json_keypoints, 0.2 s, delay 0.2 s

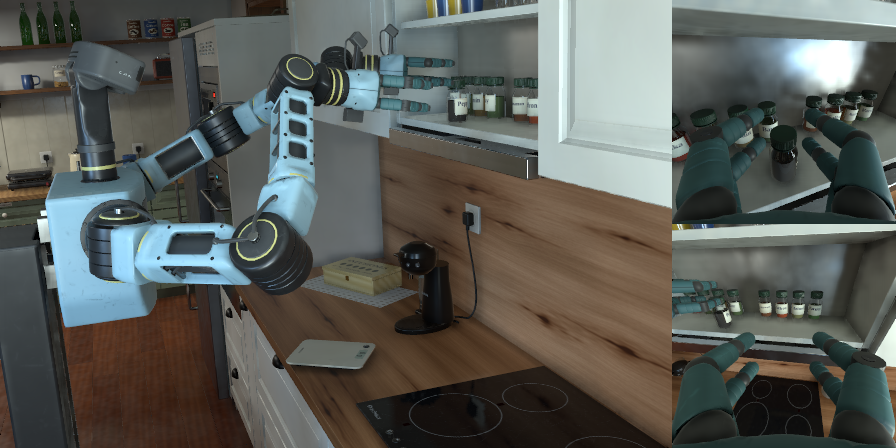R 579 -211 1604, 97 15 -17, 15 -99 0, 59, tips 19 -38 131, 19 38 131, -19 37 131, -19 -37 131. L 744 4 1630, 95 -31 -9, -31 -95 0, 42, tips 19 29 131, 19 -29 131, -19 -29 131, -19 29 131. Camera 73 -1415 1687, 28 93 -22, 95 -30 -6
{"right": {"points": [462.2, -228.6, 1624.8, 573.4, -172.0, 1604.4, 585.0, -250.2, 1604.1], "thumb": [18.6, -37.6, 131.0], "index": [18.6, 37.6, 131.1], "middle": [-18.6, 37.4, 130.7], "ring": [-18.6, -37.4, 130.7]}, "left": {"points": [630.7, 40.5, 1641.6, 734.9, -25.6, 1630.2, 753.9, 33.1, 1630.3], "thumb": [18.6, 29.1, 131.1], "index": [18.6, -28.7, 130.9], "middle": [-18.6, -28.7, 130.9], "ring": [-18.6, 29.1, 131.4]}}

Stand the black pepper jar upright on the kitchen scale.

{"right": {"points": [461.7, -229.0, 1624.9, 572.8, -172.0, 1604.6, 584.6, -251.0, 1604.3], "thumb": [18.6, -38.2, 131.0], "index": [18.6, 38.4, 131.0], "middle": [-18.6, 36.9, 130.8], "ring": [-18.6, -36.8, 130.8]}, "left": {"points": [646.8, 36.5, 1635.6, 751.0, -29.5, 1624.6, 770.0, 29.3, 1624.7], "thumb": [18.6, 29.3, 131.5], "index": [18.6, -29.4, 131.4], "middle": [-18.6, -29.4, 131.4], "ring": [-18.6, 29.4, 131.4]}}
